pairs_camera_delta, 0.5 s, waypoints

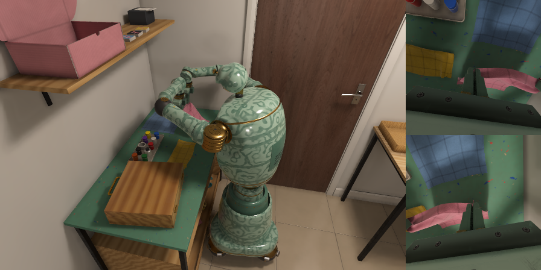R -109 -237 1660, -3 79 61, 27 -58 77, 2. L -151 -140 1530, -2 78 62, 27 -60 76, 3. Base. Camera 1750, -2 -80 -60

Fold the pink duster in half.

R: position x=-2 y=-49 z=-35 rotation rx=+0.1 ry=-0.6 rz=+0.5 grip=-2 | L: position x=-1 y=-48 z=-36 rotation rx=+0.1 ry=-0.8 rz=+0.8 grip=+2 | base forward=+0 left=+0 turn_left=+0.0
